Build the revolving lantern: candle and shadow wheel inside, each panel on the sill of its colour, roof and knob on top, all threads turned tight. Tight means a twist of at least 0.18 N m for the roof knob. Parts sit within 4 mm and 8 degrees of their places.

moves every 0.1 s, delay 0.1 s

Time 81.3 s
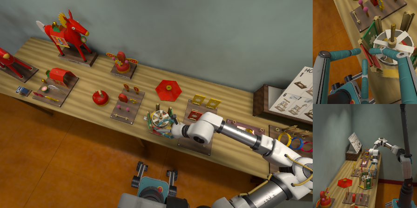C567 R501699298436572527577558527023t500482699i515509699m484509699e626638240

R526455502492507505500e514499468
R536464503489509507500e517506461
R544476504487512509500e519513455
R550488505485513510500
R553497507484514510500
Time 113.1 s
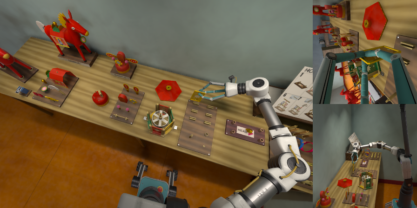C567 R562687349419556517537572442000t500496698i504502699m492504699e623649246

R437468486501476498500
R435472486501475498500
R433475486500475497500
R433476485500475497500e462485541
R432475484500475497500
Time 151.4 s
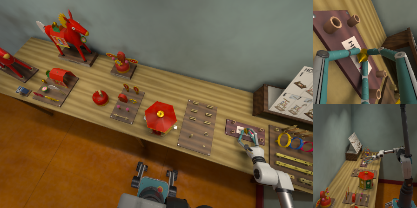C567 R646729299520545587590456503022t500480699i511506698m483511699e622673150

R492471501499499499500
R485461502497497497500e500495499
R472455504493493495500i491496497m509493497e503492503
R458454506489490493500e508487509
R447459507486487492500e513483516
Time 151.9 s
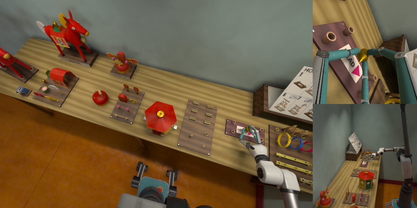C567 R639716301517550585587452511022t500480699i511506698m482510699e622671150

R440465508484486491500e517481525
R438471508483485490500e520479533
R437474509483484490500e521477542
R437477509483484490500
R437477509483484490500
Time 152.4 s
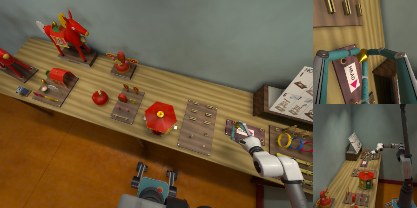C567 R615705304508566575576447539022t500480699i511506698m482510699e630662163

R437478509483484490500
R437478509483485489500
R437478509483485490500
R436478509483485490500
R436478509483484490500e498452582
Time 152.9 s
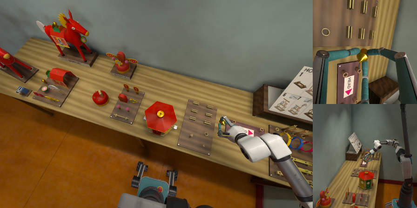C567 R591699307504581558558450565022t500480699i511506698m482510699e636647191

R435478510483484490500e489450583
R436478510483484490500e481448582
R435479510483484490500
R436479510483485490500
R435478509483485490500
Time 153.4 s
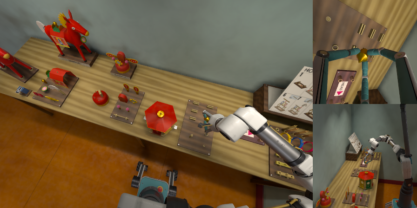C567 R566691310505592539535462585022t500480699i511506698m482510699e629626224

R435479509483485490500
R434480509483484490500e444463571
R434480510483484490500
R434480510483484490500
R434480510484484490500
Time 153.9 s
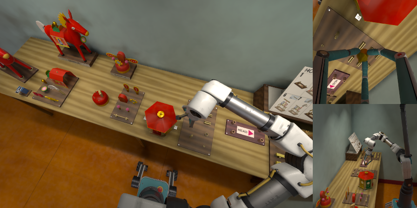C567 R544685312512597520514479597022t500480699i511506698m482510699e613613247

R434480509484484490500
R434481509484484490500i492497497e423487550
R434482509484485490500e419490545
R437487508484486491500e421494538
R442493507486487492500e425494529
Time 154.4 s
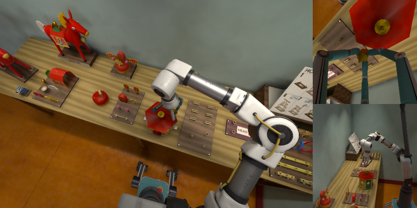C567 R518677315524597499490503599022t500480699i511507698m482510699e578605272

R453502505488489493500e436497521
R463509504491491495500e450500515
R476514502494494496500
R487514502i493496498m510493496
R494510500
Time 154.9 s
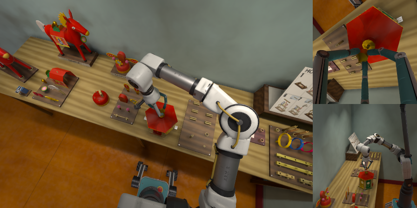C567 R506679316532594490480517596022t500480699i511507698m482510699e561604278

hold
hold
hold
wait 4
R500499498
hold
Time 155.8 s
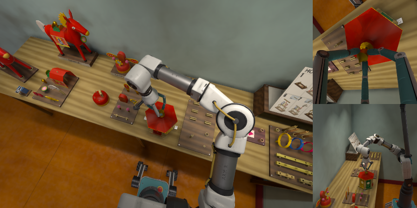C567 R505682316532594490479517596022t500480699i511506699m483511699e559606279

hold
R499499499
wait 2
R499502500
R499505500501500500500
R499507500
R499508499
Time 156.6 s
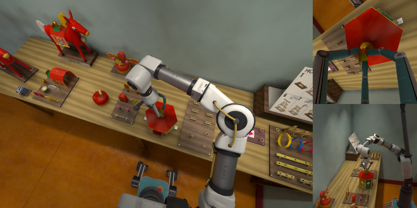C567 R505683316532594490479517596022t500480699i511506699m483511699e559606279

R499508499
R499509499
R499509499
R499508499
hold
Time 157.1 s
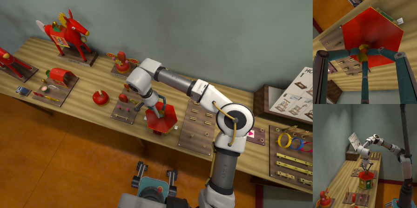C567 R505686316532594491479516596022t500480699i511506699m483510699e560607280

hold
Rt500509498i490496497m510493497
Rt500510497i488495496m511492496
Rt500511496i487494495m513491495
hold
Rt500508498i491496497m510493497
Rt500503500i497499499m503498499
Rt500499500i501500500m499500500
Rt500499500i501501500m499501500
Rt500498500i502501500m498501500
Rt500498500i502502500m498501500
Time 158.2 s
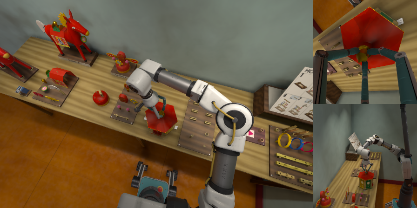C567 R505687316532594491479516596026t500478698i512506699m481511698e560608280

Rt500497500i503502500m497502500
Rm499501500
R499499499500499501500i507504500
R500498498500495505500t500500501i507504501m500500501
R502498498501491509500m499500501
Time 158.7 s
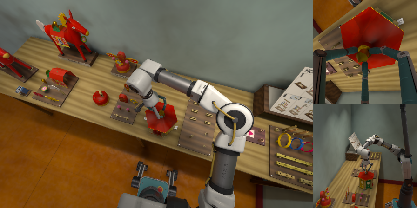C567 R505687316531595491478516596035t500475699i519511699m479513699e561608280

R504498498502487513500
R505498497502485514500i501501500
R505498497502485515500
R505498497501484515500
R505498498501484516500e539514491
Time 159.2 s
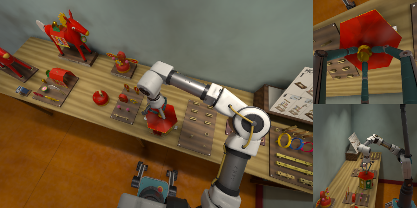C567 R506687316514599498457508590037t500475699i522513700m478513699e576611277

R504498498501483515500t500499500
R503499498501480511500
R501499499500477506500
R499499499500481502500
hold
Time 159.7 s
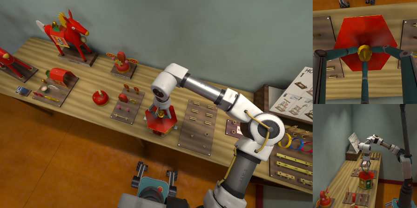C567 R506687316500600500434500576038t500474699i522513700m478513699e585616274

R498499499500495500500
Rt500503500i497499500m502499500
Rt500505500i496497500m504498500
Rt500505500i496497500
Rt500505500i496497500m504498500
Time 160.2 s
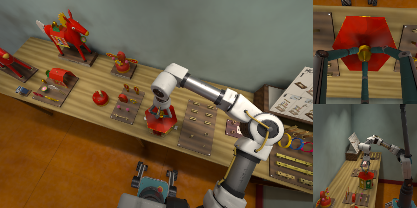C567 R506687316500600500431500573029t500479699i518510700m482511699e585616274

Rt500505500i495498500m504498500
Rt500505500i495498500m504497500
Rt500500499i495498500m500499500
R499499500t500504498i496497498m504497498
Rt500508497i491494496m510494496
Rt500509498
R499499499500503500500i490495496
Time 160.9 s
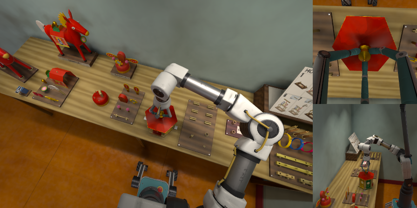C567 R506687316500600500431500573022t500482699i515508699m485509699e585616275

R499499499500522500500
R499499499500543500500e499490496
R499499500500559500500m509494497
R499499499500567500500t500508498i489494496
R499499499500570500500m510493497e497484493
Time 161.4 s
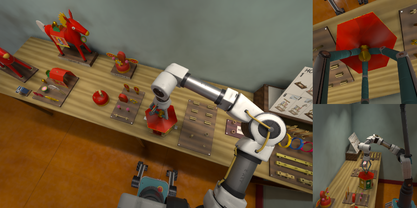C567 R506688316500600500478500597022t500483699i515508699m485509699e585613274

R499499499500572500500t500509497i488493496m511493496
R499499499500572500500t500510497i487493495m512492496
R499499499500572500500t500511497i486492495e496483492
R499499499500572500500m513491495
R499499499500572499500t500510497
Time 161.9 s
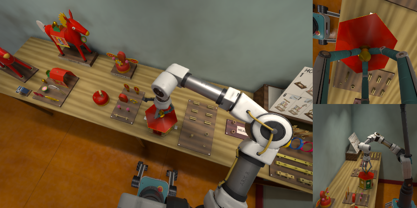C567 R506687316500600500568500573021t500483699i515508699m485509699e583606270

R499499499500572499500e491480491
R499499499500572500500
R499499499501573500500
R499499499501573500500e489480490
R499499499500572500500
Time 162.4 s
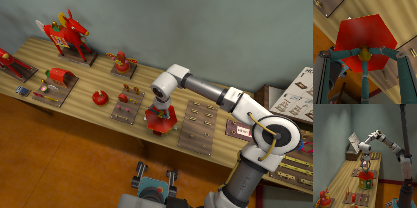C567 R506687315500600500599500484021t500483699i515508699m485509699e579597266

R498499499500572500500e485478489
R498499499500572500500e489485493
R499499499500572500500e491489495
R498499499500572500500e497497499
R499499499500572500500e501503502
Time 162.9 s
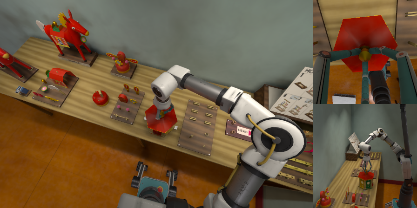C567 R506687316500600500543500410021t500483699i515508699m486509699e575591263

R499499499500572500500i485493495m511491496e501503502
R499499500500572500500e502504503
R498499499500572500500e500501501
R498499499500573500500e500502502
R498499499500573500500e499502502
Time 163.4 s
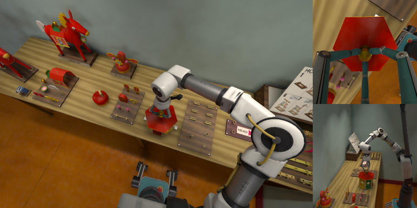C567 R506687316500600500449500414021t500483699i515508699m485509699e575591263

R498499500500572500500e499501501
R498499500500572500500e500502502
R498499500500572500500
R499499500500572500500
R499499500500569500500
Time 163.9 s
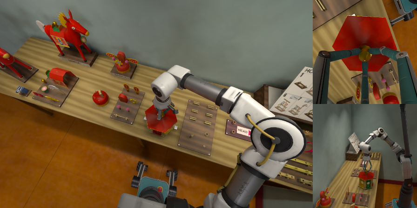C567 R506688316500600500401500485021t500483699i515508699m485509699e574590263

R499499500500551500500
R499499500500530500500
hold
hold
hold
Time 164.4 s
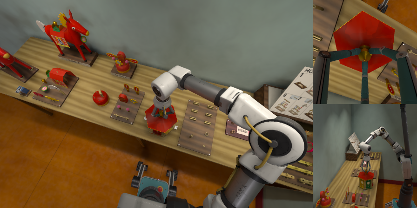C567 R506688316500600500408500538021t500483699i514508699m485509699e570586260

hold
Rt500508498i489494496m509494497
Rt500503499i496498499m503498499
Rt500499500i501500500m499500500
Rt500499500i501501500m499501500
Rt500498500i501501500m498501500
Rt500498500i501501500m498501500
Rt500496500i503502500m496502500
Rt500497500m497501500
Ri503502500m498501500
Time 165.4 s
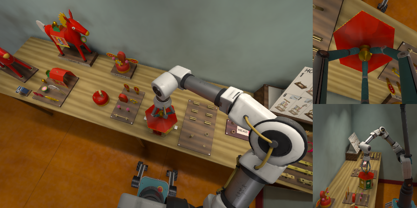C567 R506688316500600500408500538032t500477699i519511700m480511699e571586260

hold
R498499499500496500500t500499500
R498499499500478500500
R499499499500456500500m499500500
R499499499500439500500
R499499499500431500500
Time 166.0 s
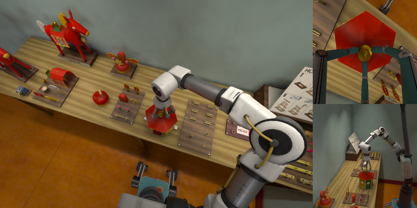C567 R506688316500600500401500512035t500476699i521512700m480512699e574590263

R499499499500428500500
R499499499500427500500
R499499500501426500500e513524512
R499499500501426500500
R499499499501426499500
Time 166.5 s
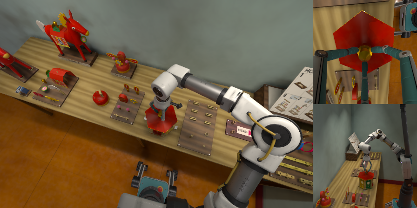C567 R506687316500600500434499425035t500476699i521512700m479512699e580599267

R499499499500426499500
R499498499500426500500e508521510
R499499499500426500500
R499499499500426500500
R498499499500426500500
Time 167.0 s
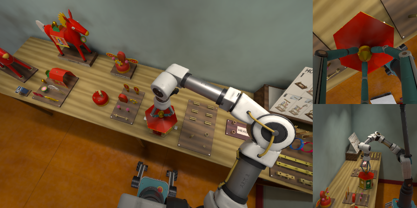C567 R506687316500600500528500404035t500476699i521512700m479512699e583607271

R499499500500426500500e506520508
R499499500500426500500
R499499499501426500500
R499499499500426500500
R499499499500426500500e504517506
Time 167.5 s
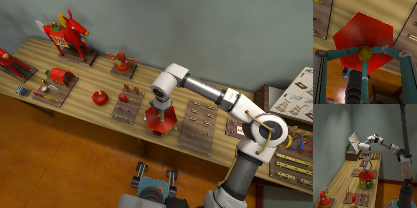C567 R506687315500600500596500472035t500476699i521512700m479512699e585614273

R499499499500426500500
R499499499500426500500
R499499499500426500500
R498499499500426500500e502515505
R499499499500425500500
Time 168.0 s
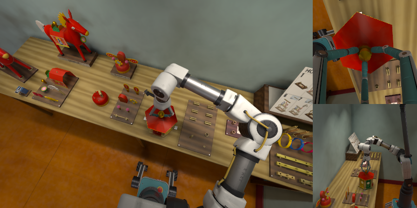C567 R506687315500600500575500566035t500476699i521512700m479512699e586620276

R498499499500425500500
R499499499500426500500
R499500500500426500500e501513504
R499499500501430500500
R499499499500448500500
